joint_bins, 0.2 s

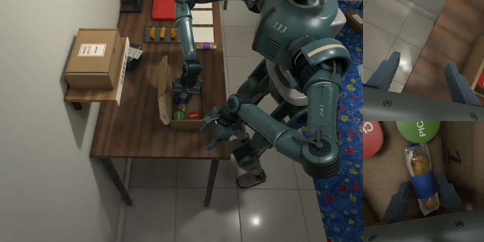R joints 82 18 -113 100 -115 69 -166, 426 -43 33, 20 -4 -98, 95 -22 21, 42. L joints 103 64 -123 137 -132 66 -95, 399 234 146, 47 0 -88, 0 -100 0, 68. Torso joints 412. Base. Camera 591 720 1078, -11 -53 -84, -97 23 -2

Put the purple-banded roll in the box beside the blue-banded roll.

144 135 138 145 142 140 131 98 128 128 128 128 128 128 128 158 128 128 128 128
